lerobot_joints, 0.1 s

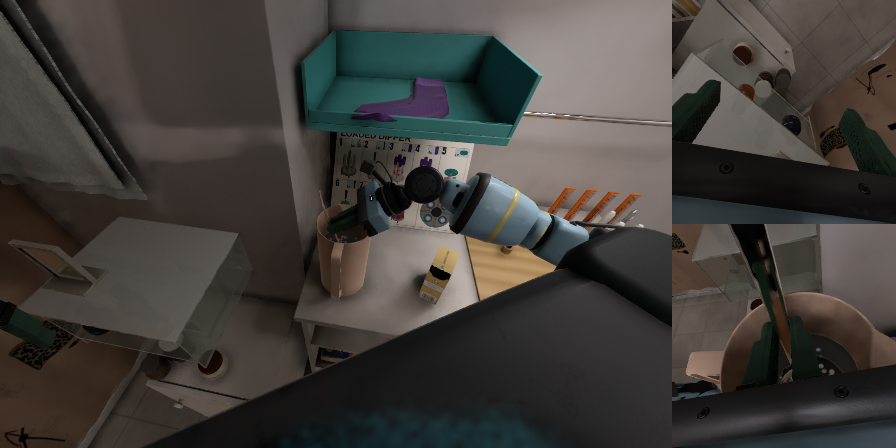R joints 47 55 -45 108 96 -49 145, 472 -176 226, 31 78 -55, 92 -40 -4, 12. L joints 83 70 -66 119 -90 101 -131, 368 348 281, 0 0 -100, 0 100 0, 110. Torso joints 515. Base. Camera 91 -30 642, 65 -26 -71, -37 -93 0
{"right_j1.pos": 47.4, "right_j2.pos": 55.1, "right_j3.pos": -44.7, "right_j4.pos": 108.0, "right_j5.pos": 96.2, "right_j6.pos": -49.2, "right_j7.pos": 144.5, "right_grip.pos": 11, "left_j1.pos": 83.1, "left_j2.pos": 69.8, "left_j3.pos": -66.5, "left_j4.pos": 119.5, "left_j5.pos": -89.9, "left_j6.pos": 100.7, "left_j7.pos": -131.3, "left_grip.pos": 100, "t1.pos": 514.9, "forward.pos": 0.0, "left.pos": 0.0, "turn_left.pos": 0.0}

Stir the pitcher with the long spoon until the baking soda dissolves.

{"right_j1.pos": 48.2, "right_j2.pos": 56.8, "right_j3.pos": -46.2, "right_j4.pos": 108.7, "right_j5.pos": 93.7, "right_j6.pos": -51.9, "right_j7.pos": 146.7, "right_grip.pos": 0, "left_j1.pos": 83.0, "left_j2.pos": 69.8, "left_j3.pos": -66.5, "left_j4.pos": 119.5, "left_j5.pos": -89.9, "left_j6.pos": 100.6, "left_j7.pos": -131.3, "left_grip.pos": 100, "t1.pos": 514.9, "forward.pos": -0.3, "left.pos": 0.0, "turn_left.pos": 0.0}
